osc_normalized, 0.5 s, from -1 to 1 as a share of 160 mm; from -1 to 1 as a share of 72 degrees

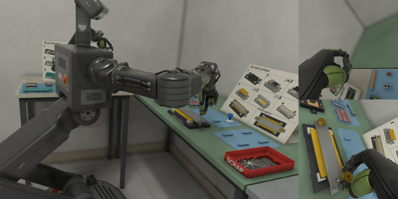R 439 -341 76, 0 -1 -100, 84 54 -1, 20, tips 16 30 124, 24 64 125, 7 67 125, -10 43 56, -22 41 51. L 327 468 231, 31 15 -94, -85 -39 -34, 0, tips 33 -78 94, 29 -110 121, 5 -40 64, -10 -37 59, -22 -38 55. Base. Camera -331 -1019 403, 55 78 -28, 83 -55 8

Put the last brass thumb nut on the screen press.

[-0.068, 0.023, -0.033, -0.010, -0.014, 0.000, 0.90, 0.000, 0.000, 0.000, 0.004, 0.006, 0.004, 0.000, 0.000, 0.000, 0.000, 0.000, 0.000, 0.000, 0.000, 0.000, 0.000, 0.001, 0.000, 0.000, 0.000, 0.000, 1.00, 0.000, 0.000, 0.000, 0.000, 0.000, 0.000, 0.000, 0.000, 0.000, 0.000, 0.000, 0.000, 0.000, 0.000, 0.000, 0.000, 0.000, 0.000]
